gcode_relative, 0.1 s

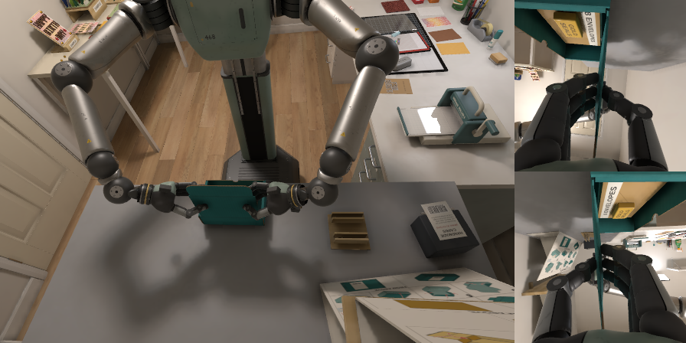R 625 -66 979, -7 88 -47, -100 -9 -1, 4, tips 0 -13 145, 23 8 146, 0 9 145, -23 9 145. L 630 73 979, -9 -88 -46, 100 -9 -1, 2, tips 0 9 143, 23 -10 146, 0 -11 146, -23 -13 145. Base. Camera 981 195 1666, -56 -12 -82, -5 99 -11

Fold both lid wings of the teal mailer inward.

T1 G91 G1 X0.2 Y-0.1 Z-1.1 A-0.1 B0.1 C-0.1 S0.0
T1 M100 (thumb) 0.0 -2.8 0.9
T1 M100 (index) 0.0 1.5 0.9
T1 M100 (ring) 0.0 1.7 1.2
T2 G91 G1 X0.0 Y0.0 Z0.0 A0.0 B0.0 C0.0 S0.0
T2 M100 (thumb) 0.0 5.0 2.0
T2 M100 (index) 0.0 -3.0 2.0
T2 M100 (middle) 0.0 -4.4 1.2
T2 M100 (ring) 0.0 -2.0 1.0
